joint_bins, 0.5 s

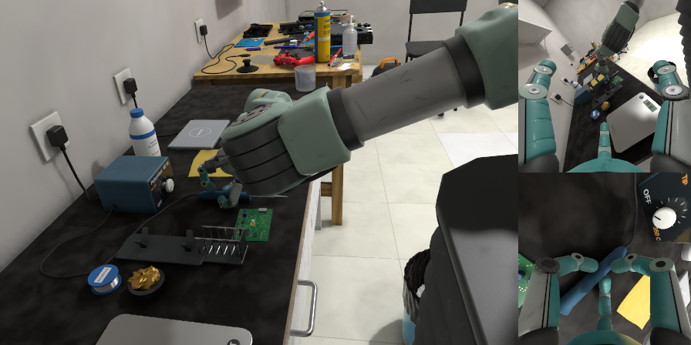R joints 68 -8 98 89 118 93 121, 566 -463 730, 55 0 -84, 42 -87 28, 20, tips 0 -19 132, 16 9 131, -14 9 132. L joints 42 6 7 79 -138 142 151, 511 67 980, -20 -98 -7, -97 21 -9, 142, tips 0 82 147, 71 -41 147, -71 -41 147. Torso joints 309. Camera 294 189 1197, 22 -83 -51, -98 -20 -9

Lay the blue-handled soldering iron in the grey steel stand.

140 118 123 147 114 140 124 6 128 129 128 128 128 128 129 127 127 128 128 128 129 128 128 128 255 128 128 128 128 128 128 128 128 128 128
